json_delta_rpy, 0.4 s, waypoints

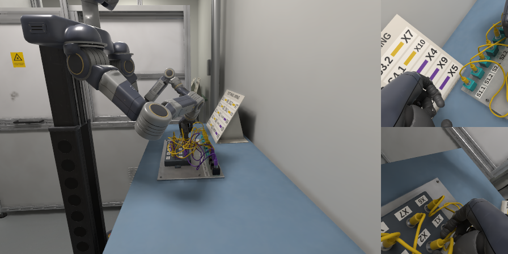R 400 49 73, 3 5 -100, -31 95 4, 12, tips 15 27 124, 15 65 125, 6 44 78, -10 40 66, -21 39 60. L 422 289 175, 0 0 -100, -91 42 0, 10, tips 17 -29 107, 17 -65 108, 6 -43 74, -10 -40 66, -21 -39 60. Base. Camera 384 -953 405, 5 96 -26, 100 -5 -1

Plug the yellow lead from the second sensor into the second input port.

{"right": {"position": {"x": -0.5, "y": -10.0, "z": 80.0}, "rotation": {"roll": -0.1, "pitch": 0.0, "yaw": 0.0}, "grip": 0.30, "thumb": {"thumb_x": 0.9, "thumb_y": -12.6, "thumb_z": 0.2}, "index": {"index_x": 0.0, "index_y": 8.9, "index_z": 0.0}, "middle": {"middle_x": 0.0, "middle_y": 0.3, "middle_z": -1.9}, "ring": {"ring_x": -0.1, "ring_y": 0.8, "ring_z": -0.4}, "little": {"little_x": 0.6, "little_y": -0.2, "little_z": -0.3}}, "left": {"position": {"x": -0.4, "y": 0.2, "z": 0.3}, "grip": 0.11, "thumb": {"thumb_x": 0.9, "thumb_y": 1.0, "thumb_z": 0.0}, "index": {"index_x": -0.2, "index_y": -0.7, "index_z": -0.1}, "middle": {"middle_x": 0.0, "middle_y": -0.8, "middle_z": -0.7}, "ring": {"ring_x": 0.0, "ring_y": 0.0, "ring_z": 0.1}, "little": {"little_x": 0.2, "little_y": 0.0, "little_z": 0.1}}, "base": {"forward": 0.1, "left": 0.1, "turn_left": 0.0}}
